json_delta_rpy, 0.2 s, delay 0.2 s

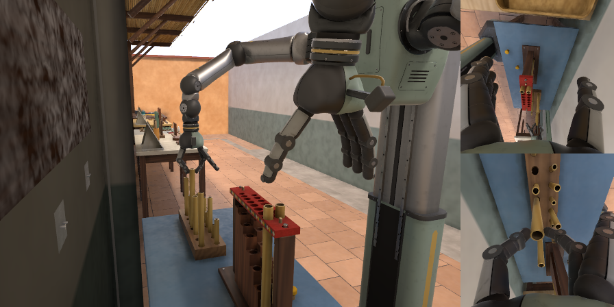R 521 -383 281, 0 1 -100, -100 0 0, 17, tips 0 -18 145, 23 94 136, 0 17 146, -23 92 138. L 476 355 461, -1 -17 -99, 100 -1 -1, 126, tips 0 76 145, 23 -74 147, 0 -74 147, -23 -74 147. Base. Camera 728 721 567, -30 -93 -20, -95 31 0

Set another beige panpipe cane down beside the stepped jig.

{"right": {"position": {"x": -0.7, "y": 2.2, "z": 45.3}, "grip": 0.02, "index": {"index_x": 0.0, "index_y": -2.6, "index_z": 1.6}, "ring": {"ring_x": 0.0, "ring_y": -1.3, "ring_z": 0.7}}}
